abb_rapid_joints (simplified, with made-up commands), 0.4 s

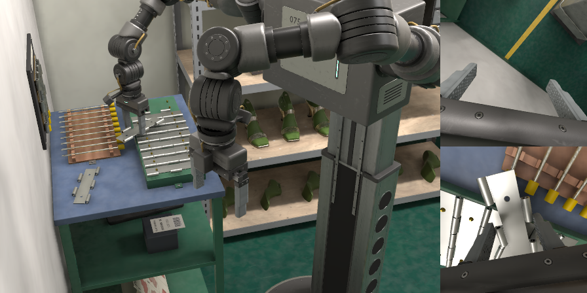R joints 59 88 -103 95 -47 -5 -93, 275 -632 75, 0 0 -100, 16 -99 0, 60. L joints 121 14 -123 79 -72 35 151, 600 185 414, 0 0 -100, 0 100 0, 110. Torso joints 882. Base. Camera 1184 882 1105, -54 -64 -54, -75 66 -2
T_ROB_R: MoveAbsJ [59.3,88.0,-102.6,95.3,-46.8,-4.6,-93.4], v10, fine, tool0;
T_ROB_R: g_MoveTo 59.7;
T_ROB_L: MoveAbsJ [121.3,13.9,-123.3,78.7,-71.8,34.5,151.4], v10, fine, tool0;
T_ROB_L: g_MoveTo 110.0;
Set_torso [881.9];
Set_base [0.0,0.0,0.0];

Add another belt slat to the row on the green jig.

T_ROB_R: MoveAbsJ [55.9,96.6,-112.0,86.5,-34.3,6.7,-81.7], v400, fine, tool0;
T_ROB_R: g_MoveTo 53.7;
T_ROB_L: MoveAbsJ [121.3,14.0,-123.2,78.8,-71.8,34.5,151.4], v10, fine, tool0;
